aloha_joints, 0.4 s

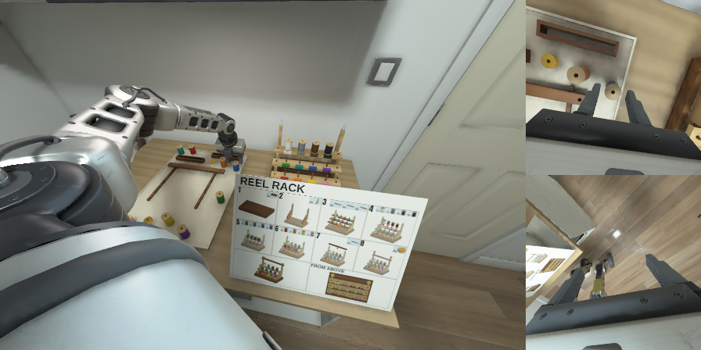R joints 101 71 -94 114 -84 94 -137, 386 -314 264, 0 0 -100, 0 -100 0, 110. L joints 84 63 -116 62 95 -48 30, 496 545 65, 22 13 -97, 50 -87 0, 46. Torso joints 474. Base. Head 40 43. Camera 104 53 552, 56 47 -68, 64 -77 0
[1.463, 1.104, -2.028, 1.077, 1.662, -0.833, 0.528, 0.41, 1.767, 1.238, -1.644, 1.994, -1.467, 1.646, -2.383, 1.00, 0.474, 0.000, 0.000, 0.000, 0.698, 0.751]

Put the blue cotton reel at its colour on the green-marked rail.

[1.400, 1.073, -2.015, 1.027, 1.685, -0.790, 0.510, 0.41, 1.767, 1.239, -1.644, 1.994, -1.467, 1.646, -2.383, 1.00, 0.474, 0.000, 0.000, 0.000, 0.698, 0.751]
